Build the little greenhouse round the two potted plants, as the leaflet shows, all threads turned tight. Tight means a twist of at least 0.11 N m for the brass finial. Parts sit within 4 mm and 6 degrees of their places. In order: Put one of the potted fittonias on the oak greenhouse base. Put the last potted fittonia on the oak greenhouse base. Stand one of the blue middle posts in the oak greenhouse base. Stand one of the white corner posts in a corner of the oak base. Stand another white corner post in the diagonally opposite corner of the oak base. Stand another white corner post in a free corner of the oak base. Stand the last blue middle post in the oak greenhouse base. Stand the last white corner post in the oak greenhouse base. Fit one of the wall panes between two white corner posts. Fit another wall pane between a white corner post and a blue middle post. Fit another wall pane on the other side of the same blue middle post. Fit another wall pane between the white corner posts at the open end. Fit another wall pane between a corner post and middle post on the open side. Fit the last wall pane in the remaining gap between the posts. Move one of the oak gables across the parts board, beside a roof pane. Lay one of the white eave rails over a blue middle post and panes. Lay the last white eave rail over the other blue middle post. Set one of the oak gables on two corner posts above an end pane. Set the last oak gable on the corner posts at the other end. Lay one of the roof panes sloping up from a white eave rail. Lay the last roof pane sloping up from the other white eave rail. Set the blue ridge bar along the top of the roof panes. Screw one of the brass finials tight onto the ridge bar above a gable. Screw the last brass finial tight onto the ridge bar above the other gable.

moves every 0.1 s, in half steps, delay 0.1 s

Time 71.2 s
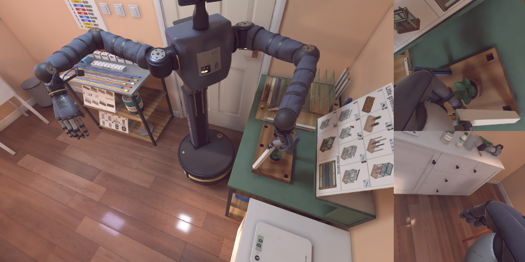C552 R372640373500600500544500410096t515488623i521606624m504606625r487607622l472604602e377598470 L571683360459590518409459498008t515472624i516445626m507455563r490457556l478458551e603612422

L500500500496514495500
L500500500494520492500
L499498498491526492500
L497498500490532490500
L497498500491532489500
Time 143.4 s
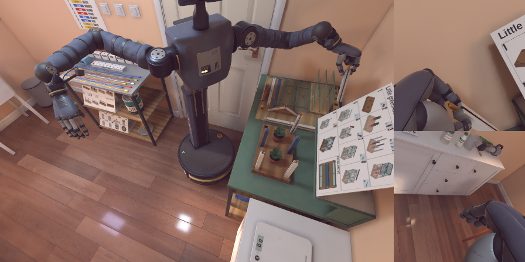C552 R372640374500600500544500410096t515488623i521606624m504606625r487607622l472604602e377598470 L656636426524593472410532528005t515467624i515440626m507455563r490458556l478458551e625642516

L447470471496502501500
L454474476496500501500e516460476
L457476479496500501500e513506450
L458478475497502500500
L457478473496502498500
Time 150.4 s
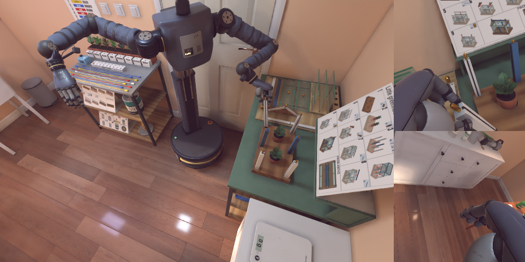C552 R350640418500600500544500410096t515488623i521606624m504606625r487607622l472604602e355598514 L582685434515589458409529529005t516467625i516440626m507455563r490457556l478458551e602656524

L516496463525500511500
L513498466525500511500
L511498473518500509500e498488463
L509498482512500505500
L504500492
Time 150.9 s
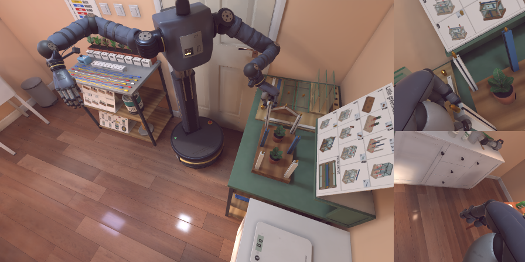C552 R350640417500600500544500410096t515488623i521606624m504606625r487607622l472604602e355598514 L585685426507597477407515533005t515468624i516440626m507455563r490457556l478458551e602654513

hold
hold
hold
hold
L503502495504500502500
L505504488508500504500
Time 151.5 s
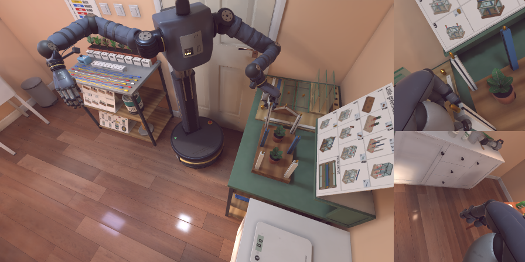C552 R350640418500600500544500410096t515488623i521606624m504606625r487607622l472604602e355598514 L585685425506598480407513534005t515468624i516440626m507455563r490457556l478458551e601653512

L507508484509500505500
L507514484508500504500
L505518491
L500518497
L500512500
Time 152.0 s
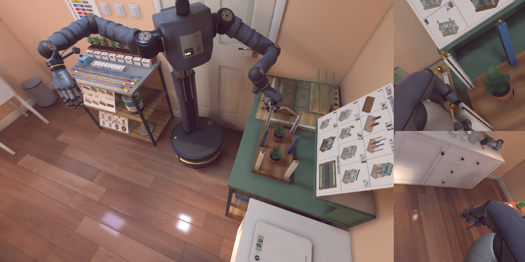C552 R350640417500600500544500410096t515488623i521606624m504606625r487607622l472604602e355598514 L587689422503599486406508534005t515468624i516440626m507455563r490457556l478458551e600654508

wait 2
Lt501486496i502513495
Lt501495499i501505499
Lt500501500i500499500
Lt500502500i500498500
Lt500503500i500497500
Lt500504500i499496500
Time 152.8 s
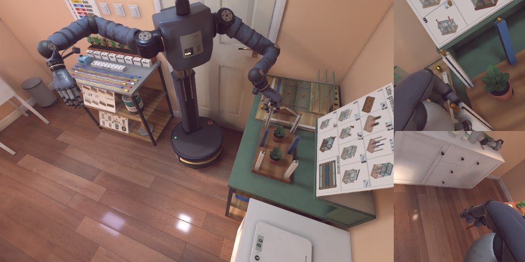C552 R350640418500600500544500410096t515488623i521606624m504606625r487607622l472604602e355598514 L587689422503599486406508534008t515469624i516438626m507455563r490457556l478458551e600654508

Lt500508500i499491500m500501505r500502503l501502502
Lt500506500i499493500m500501504r500503504l500501503
Lm500501508r500501505l501502505
Lr500501503l500501503
Lm500499504r500500502
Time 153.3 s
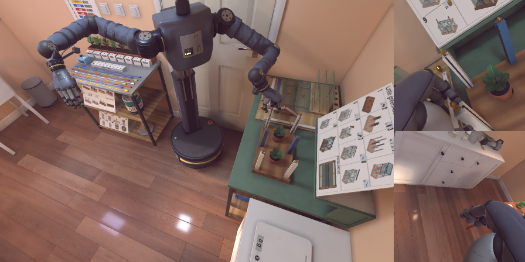C552 R350640418500600500544500410096t515488623i521606624m504606625r487607622l472604602e355598514 L587690422503599486406508534019t515477624i515429626m507457568r490459560l478460554e600654508

Lm500500502r500500502l500500502
L500498500m500500502r500500502
L500488500m500500502r500500502
L500474500m500500502r500500502l501500502
L500460500r500500502
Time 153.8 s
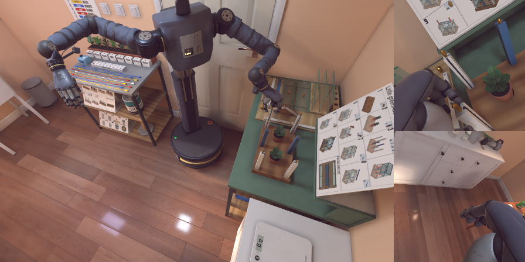C552 R350640418500600500544500410096t515488623i521606624m504606625r487607622l472604602e355598514 L587688422503599486406508534019t515477624i515429626m507457573r490460564l478460558e600654508

L500454500r500500502
L500460500
L500470500
L500484500e505488496
hold
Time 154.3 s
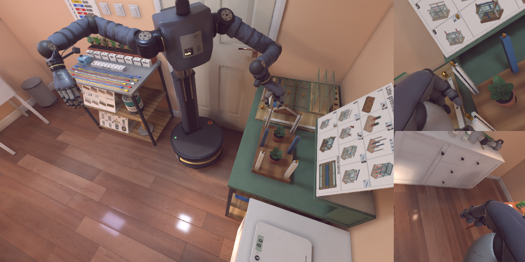C552 R350640418500600500544500410096t515488623i521606624m504606625r487607622l472604602e355598514 L587678422503599486406508534019t515477624i515429626m507457574r490460566l479460559e601651506

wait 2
Lt500501500i501499500m499499501
Lt500508501i501490501m499499509
Lt500520502i504478501m498487534
Lt501529500i504474500m498457548
Lt501527497i505479498m499442539
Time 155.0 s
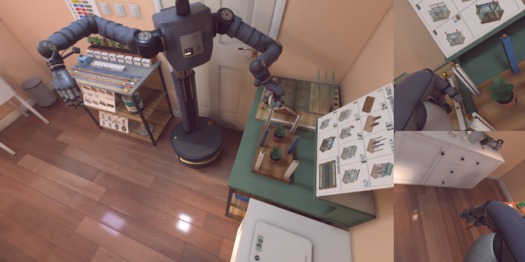C552 R350640418500600500544500410096t515488623i521606624m504606625r487607622l472604602e355598514 L587678422503599486406508534033t514485626i516418627m506456587r490460566l479460559e601650506

Li506486497m502456517
Lm502476502
Lm502489499
Lm500493500
hold
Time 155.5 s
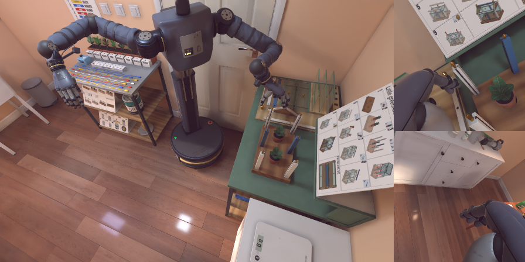C552 R350640418500600500544500410096t515488623i521606624m504606625r487607622l472604602e355598514 L587678422503599486406508534096t515512623i523397625m506397625r490460566l479460559e601650506

L500498500m500499500e484532500
Le465562498
Le455572499
L500500500500500500500e449568495
Le444568492
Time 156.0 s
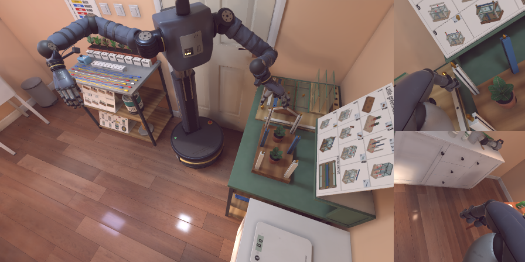C552 R350640418500600500544500410096t515488623i521606624m504606625r487607622l472604602e355598514 L587678422503599486406508535096t515512623i524396625m506394625r490460566l479460559e595660506

Le439566488
Le434560487
Le428556485
Le422550481
Le418546479
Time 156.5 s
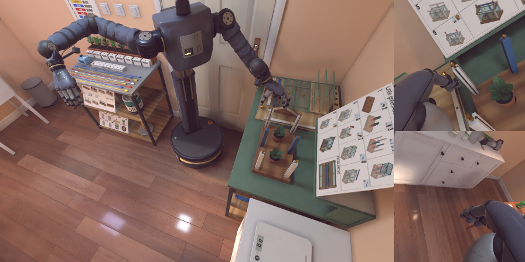C552 R350640418500600500544500410096t515488623i521606624m504606625r487607622l472604602e355598514 L587678422503599486407507535096t515512623i524396625m506394625r490460566l479460559e578677503

Le416538476
Le414532475
L500502500e439518483
Le475506492
L501500502
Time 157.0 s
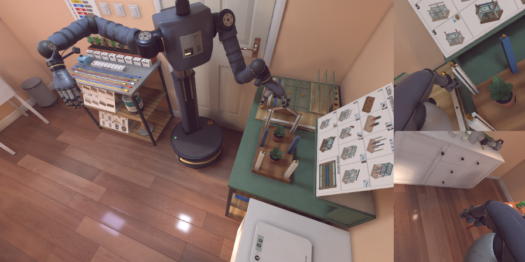C552 R350640418500600500544500410096t515488623i521606624m504606625r487607622l472604602e355598514 L587678422503599486407507535096t515512623i524396625m506394625r490460566l479460559e558686497

hold
hold
hold
L516500510t500488501i500506500m500507500
L538500523t500482501i500512500m500512500
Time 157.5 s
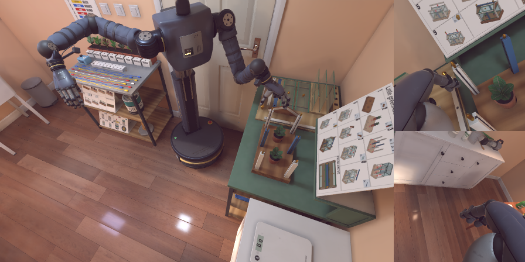C552 R350640418500600500544500410096t515488623i521606624m504606625r487607622l472604602e355598514 L587678422503599486406508535096t515512623i524396625m506394625r490460566l479460559e557686497

L563498539501500502500t500484501i500512500m500512500e545496536
L583498551t500486500i500511500m500512500e553494545
L593498556t500486500i500513500m500512500e548494549
L592500558t499487500i500512500m500512500
L592498558502502499500t500489500i500512500m500512500
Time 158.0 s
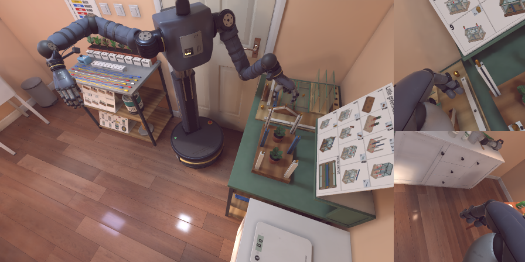C552 R350640418500600500544500410096t515488623i521606624m504606625r487607622l472604602e355598514 L604678433502599487406507535062t515489624i524414625m506411625r490460566l479460559e567686506

L592498558t500491500i500512500m500512500e546486550
L594498557503500500500t500492500i500512500m500512500e548482551
L594498557t500492500i500510500m500512500e540480545
L594498557t500498500i500505500m500505500
L592498558502500499500t500498500i500503500m500505500
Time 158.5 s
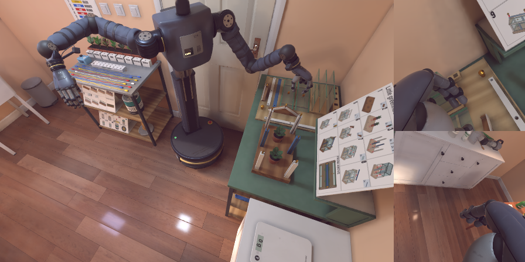C552 R350640418500600500544500410096t515488623i521606624m504606625r487607622l472604602e355598514 L629677448502599488407506536028t515475624i524433625m506430625r490460566l479460559e579682519

L592498558t500501500m500501500
L591498557502500499500t500495499i500503499m500503499r500500499
L594500557t500498500i500501500m500502500r500500501
L594498557501500502500t500496499i500502499m500502499r500501500
L592498558t501492498i499504499m500504499r500500498l500500498
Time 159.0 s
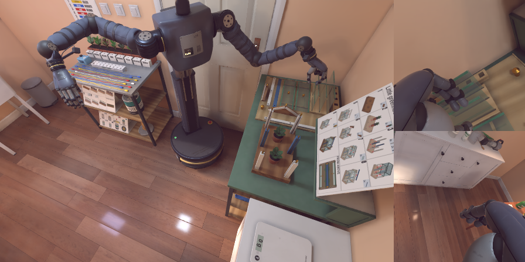C552 R350640418500600500544500410096t515488623i521606624m504606625r487607622l472604602e355598514 L654677464502599489407506536020t515471624i524437625m506435625r490460565l479460559e587676527

L592498558502502499500t500499500i500501500m500501500r500500499l500501500
L594498557t500496499i500502500m500502500r500499499l500500499
L594498557502500499500t499505502i501497501m500498501r500500502l500500501
L591500557l500500501
L591504557502500499500
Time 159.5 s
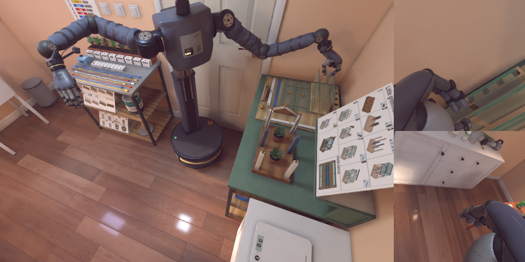C552 R350640418500600500544500410096t515488623i521606624m504606625r487607622l472604602e355598514 L680676479501600491407504537014t515467623i524439625m506438625r490460565l478461558e597665531

L587514552t500501500
L578526547
L550536529
L521538513
L504526502
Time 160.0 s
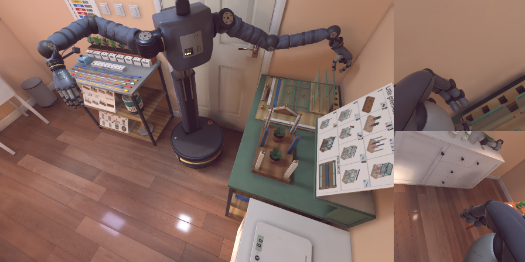C552 R350640418500600500544500410096t515488623i521606624m504606625r487607622l472604602e355598514 L701681492501600491407504537020t515471624i524436625m506436625r490460566l478461559e605652530

L499510498502500499500
hold
hold
L499514498
L499528498500500497500
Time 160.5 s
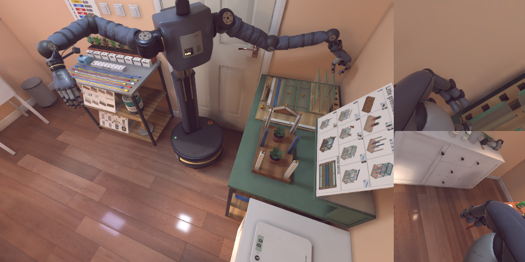C552 R350640418500600500544500410096t515488623i521606624m504606625r487607622l472604602e355598514 L701685492501600492407504537020t515471624i524436625m506436625r490460566l478461559e604653530

L499538498
L499540498
L499538498
L500530500
L500516500
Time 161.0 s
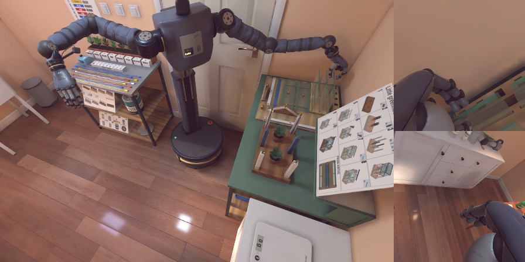C552 R350640418500600500544500410096t515488623i521606624m504606625r487607622l472604602e355598514 L701694492503600492407505537020t515471624i524436625m506436625r490460566l478461559e602656530

hold
hold
Lt500496500i500504500m500504500
Lt500495500i500505500
Li500505500m500505500
Lt500496500i500505500m500505500
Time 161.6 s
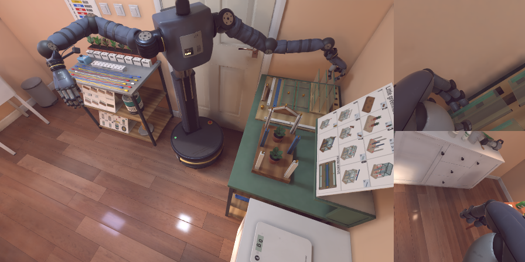C552 R350640418500600500544500410096t515488623i521606624m504606625r487607622l472604602e355598514 L701696492503600492407506537014t515468624i524439625m506439625r490460566l478461559e602657529

Lt500496500i500505500m500505500
Lt500496500i500505500m500505500
Lt500496500i500506500m500505500
Lt500496500m500505500
Lt500499500i499502500m500501500
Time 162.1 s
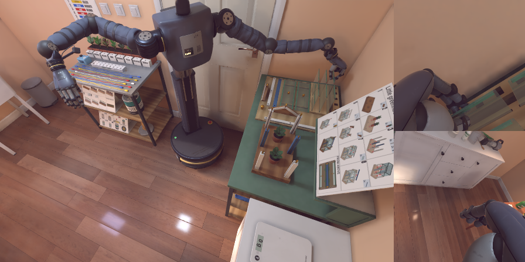C552 R350640418500600500544500410096t515488623i521606624m504606625r487607622l472604602e355598514 L701696492503600492407506537002t515462624i524446626m506446625r490460566l478461559e602657529

Lt501492497i498503498m500502498r500500499l501500499
Lt502485494i498506497m499505496r500500497l501500497
Lt502481492i498509496m499508495
Lt502483493r500500497
L498488501i497510496r500500497l501499497
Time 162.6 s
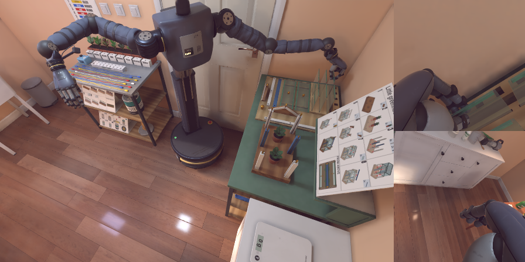C552 R350640418500600500544500410096t515488623i521606624m504606625r487607622l472604602e355598514 L701696492503600492407505537000t515460624i524447626m506447625r490460564l479461557e602657529

L498474501
L501468502r500500497
L500472500r500500497l500500498
L500482500
Lr500499497l500500498
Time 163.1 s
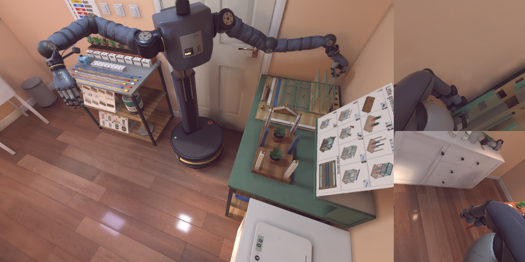C552 R350640418500600500544500410096t515488623i521606624m504606625r487607622l472604602e355598514 L701691492503600492407506537000t515460624i523447625m506447624r490460560l479460554e603656530

hold
hold
L499480498500504500500t502484494m500508497r499499499l500499499
L499456498500508500500
L499426498500514500500
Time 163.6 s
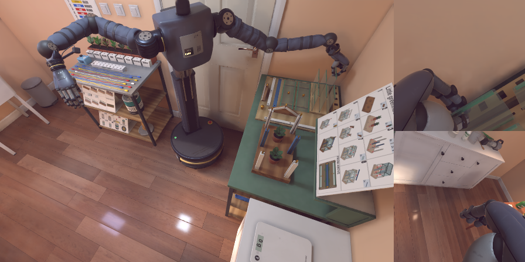C552 R350640418500600500544500410096t515488623i521606624m504606625r487607622l472604602e355598514 L701689492502600492408505538000t515460624i523447626m506447625r490459557l479460552e603655530

L496408495500518500500m499508496r500498499l500499499
L492396491500522500500
L489396486498524501500
L484396477498526501500
L478402467500528500500
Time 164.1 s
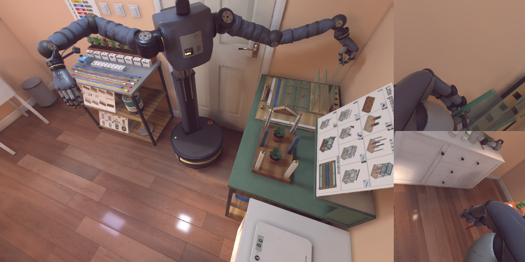C552 R350640418500600500544500410096t515488623i521606624m504606625r487607622l472604602e355598514 L699665490501600491416506554000t515460624i523448625m506447625r490457556l478458551e608644530

L466414453500530500500
L456428440498532501500
L447454427498532501500
L441478419500532500500
L436494413501534502500
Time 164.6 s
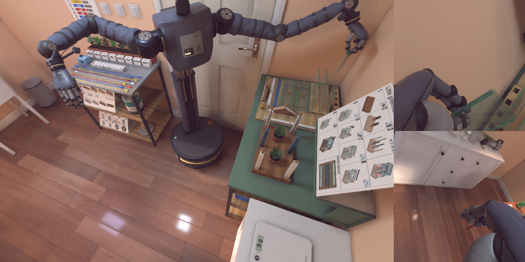C552 R350640418500600500544500410096t515488623i521606624m504606625r487607622l472604602e355598514 L689644476499600491434506575000t515460624i523448625m506447625r490457556l478458550e610635522

L436500413500534503500
L434500417498536501500
L431500420498536501500
L426500423498534501500
L422498427498534501500
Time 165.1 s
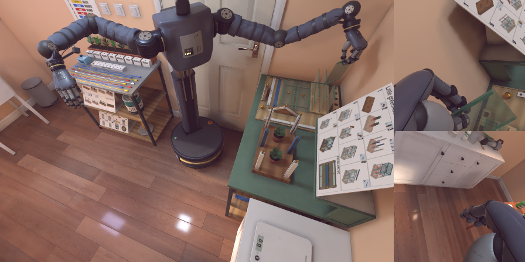C552 R350640418500600500544500410096t515488623i521606624m504606625r487607622l472604602e355598514 L671644454495600493461505592000t515460624i523448625m506447625r490457556l478458550e608638512

L418500433500534500500
L415500435500534500500t501484494
L412500441500534503500
L410500445500532503500
L407500450498532501500
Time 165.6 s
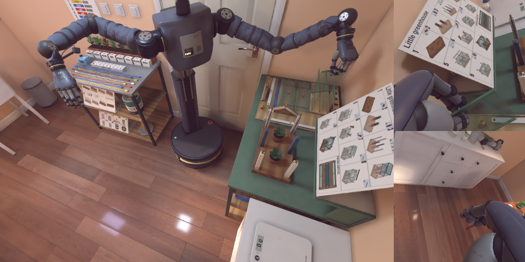C552 R350640418500600500544500410096t515488623i521606624m504606625r487607622l472604602e355598514 L649644436493600494492505600000t514460624i523448625m506447625r490457556l478458550e603642502

L404500453498530501500
L403500455501528502500e486514483
L403500458501528502500e496506495
L404502460498526501500e498504501
L404508460498524501500e493508495
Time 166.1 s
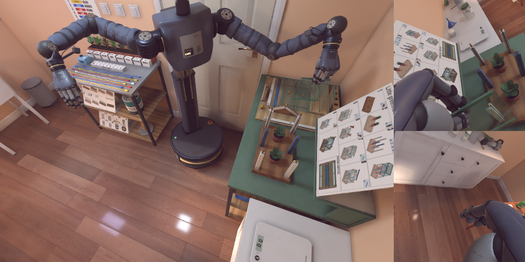C552 R350640417500600500544500410096t515488623i521606624m504606625r487607622l472604602e355598514 L623644423492600497520505598000t514460624i523448625m506447625r490457556l478458550e599647496

L413522463500522503500
L425536469500518503500
L455540480
L485538494500504500500
L501524502
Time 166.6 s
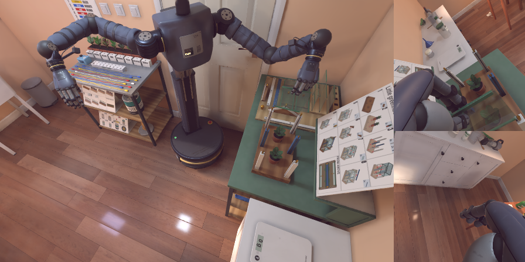C552 R350640417500600500544500410096t515488623i521606624m504606625r487607622l472604602e355598514 L602650414491600498537505593000t514460624i523448625m506447625r490457556l478458550e595652494

hold
hold
hold
Lt501484494i499508497
hold
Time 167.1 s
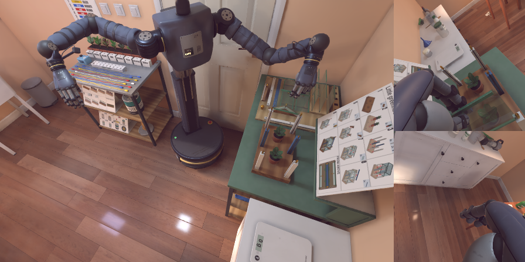C552 R350640418500600500544500410096t515488623i521606624m504606625r487607622l472604602e355598514 L602654414491600498537505593000t514460624i523448625m506447625r490457556l478458550e595653495

L500500500
L499502498497496497500
L496502495498496494500
hold
L497500500
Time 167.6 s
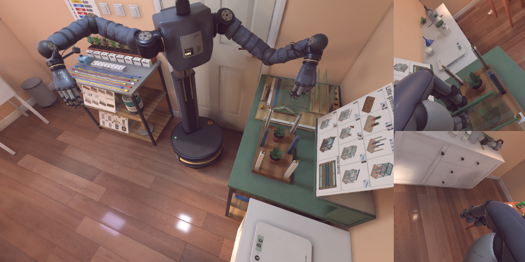C552 R350640418500600500544500410096t515488623i521606624m504606625r487607622l472604602e355598514 L602654414492600497536506593000t514460624i524448625m506447625r490457556l478458550e595654495

L498500501500498500500
hold
hold
L503500500
L503500500499498498500
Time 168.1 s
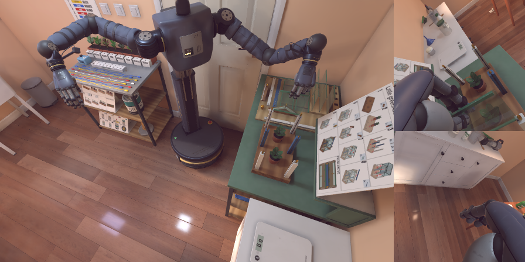C552 R350640418500600500544500410096t515488623i521606624m504606625r487607622l472604602e355598514 L601654414493600497535505594000t514460624i524448625m506447625r490457556l478458550e594654495

hold
hold
hold
hold
L500502500
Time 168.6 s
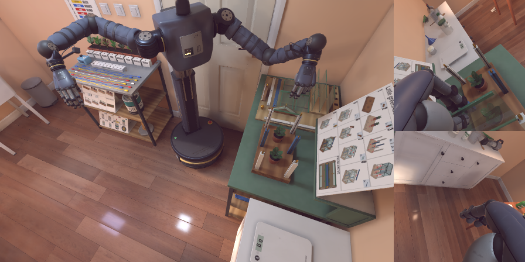C552 R350640418500600500544500410096t515488623i521606624m504606625r487607622l472604602e355598514 L602654414494600496534506594000t514460624i524448625m506447625r490457556l478458550e594655496

L501510502
L501514502
L500510500
hold
hold
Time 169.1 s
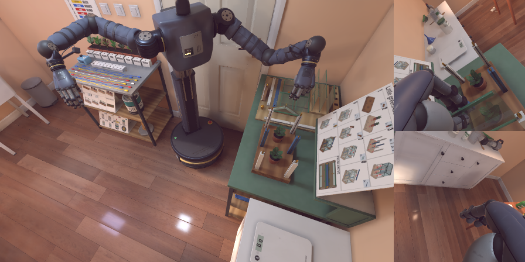C552 R350640418500600500544500410096t515488623i521606624m504606625r487607622l472604602e355598514 L602656414494600496534506594000t514460624i524448625m506447625r490457556l478458550e594656497

hold
hold
L502512506497500503500
L505528509494500502500
L504546507
L500558503
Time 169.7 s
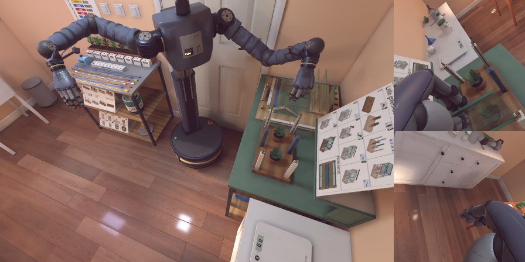C552 R350640417500600500544500410096t515488623i521606624m504606625r487607622l472604602e355598514 L602659414493600494534508594000t514460624i524448625m506447625r490457556l478458550e594658499

L500566500
L500568500
L500568500
L500568500t502484494i497509496m500509495
L500560500
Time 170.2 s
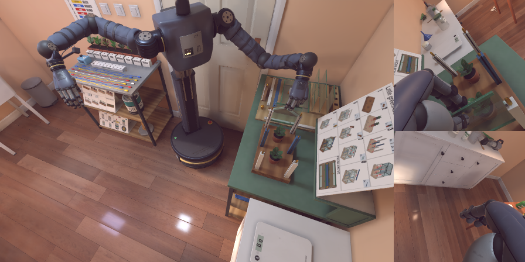C552 R350640417500600500544500410096t515488623i521606624m504606625r487607622l472604602e355598514 L602676415493600494534508594000t514460624i524448625m506447625r490457556l478458550e591666504

L498552501
L498540501
L500530500
L500516500
hold
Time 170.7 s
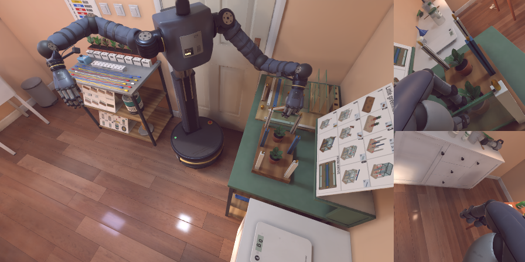C552 R350640418500600500544500410096t515488623i521606624m504606625r487607622l472604602e355598514 L602689415493600494534508594000t515461624i524448625m507448625r490457556l478458550e588670507

hold
Li498508497m499508496
Lt501493498i499504499m499504498
Lt500501500i500499500m500499500
Lt500502500i500498500m500498500
Lt500503500i500497500m500497500
Lt500503500i500496500m500496500
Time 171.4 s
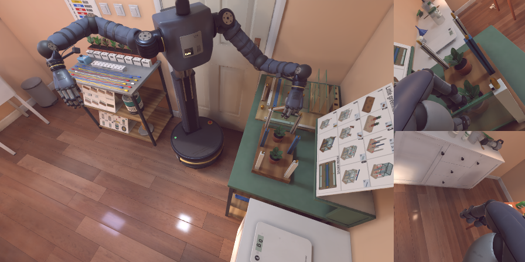C552 R350640418500600500544500410096t515488623i521606624m504606625r487607622l472604602e355598514 L602690415493600494534508594002t515463624i524446626m507446625r490457556l478458550e588671507

L500500500498500501500t500508500i500490500m500491500r500502502l500501502
Lt500506500m500492500r500501504l500501503
Lr500503504l501502506
Lt500502500r500501506l500501504
Lr500500504
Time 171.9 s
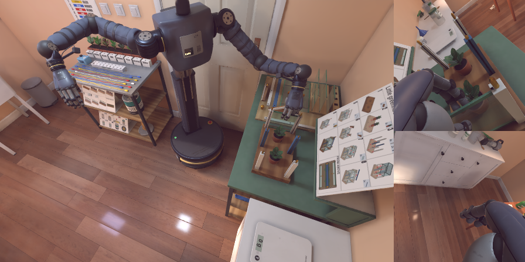C552 R350640418500600500544500410096t515488623i521606624m504606625r487607622l472604602e355598514 L602690415493599493534509594019t515470624i524436626m507436625r490459560l478460555e588671508

L500488500r500500504l500500502
L500470500
L503448500r500500502
L500432500r500500502l501500502
L500422500
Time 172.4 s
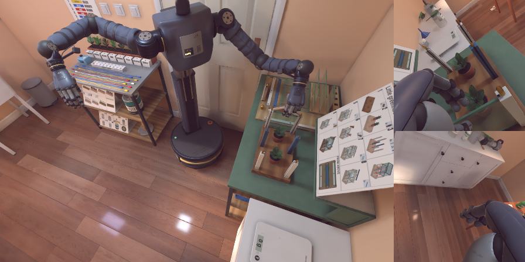C552 R350640418500600500544500410096t515488623i521606624m504606625r487607622l472604602e355598514 L602682415493599493534509594020t515471624i524436626m507436625r490460565l478460558e589669506

L500418500
L500416500l500501501
L500416500
L500418500
L500418500
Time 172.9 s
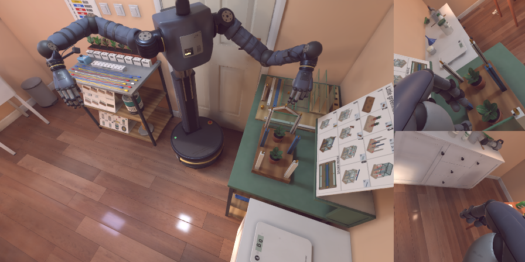C552 R350640418500600500544500410096t515488623i521606624m504606625r487607622l472604602e355598514 L602660415493599493534509594020t515471624i524436626m507436625r490460566l479461560e594660501

L500418500
L500418500
L500430500
L500448500
L500470500
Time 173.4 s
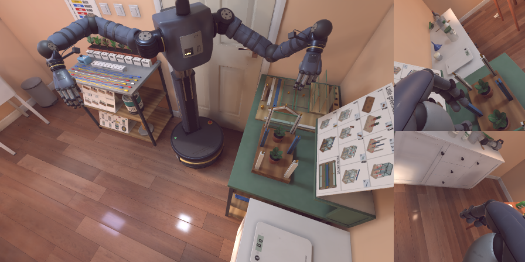C552 R350640418500600500544500410096t515488623i521606624m504606625r487607622l472604602e355598514 L602640415493599493534509594020t515471624i524436626m507436625r490460566l479461560e597648494

L500488500
hold
hold
B500500499
B503500492
B507500480
